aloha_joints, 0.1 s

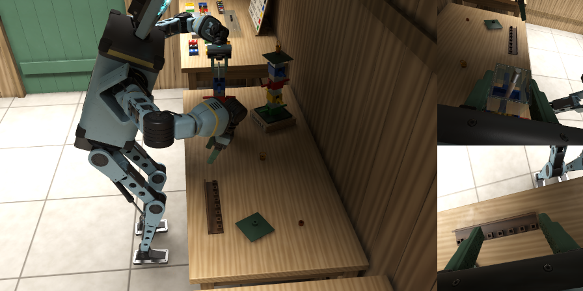R joints 141 71 -124 113 -69 100 -141, 342 -393 974, -44 1 -90, 1 100 0, 80. L joints 102 55 -73 119 -54 49 -44, 417 71 1083, -8 -87 -48, -100 9 0, 47. Torso joints 434. Base. Camera 287 -1628 1968, 6 79 -61, 100 -8 -1
[1.779, 0.961, -1.280, 2.073, -0.941, 0.860, -0.774, 0.43, 2.466, 1.246, -2.168, 1.972, -1.197, 1.745, -2.461, 0.73, 0.434, 0.000, 0.000, 0.000]

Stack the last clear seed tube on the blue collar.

[1.766, 0.970, -1.288, 2.088, -0.961, 0.838, -0.776, 0.35, 2.466, 1.246, -2.168, 1.972, -1.197, 1.745, -2.461, 0.73, 0.434, 0.000, 0.000, 0.000]
